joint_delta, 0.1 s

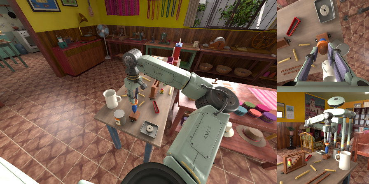R joints 29 100 -71 112 -73 103 -161, 603 202 188, 0 0 -100, -93 37 0, 30. Torso joints 537. Base. Camera 235 31 584, 71 27 -65, 36 -93 0

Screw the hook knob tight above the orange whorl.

R510527482501517472544480 B500500500
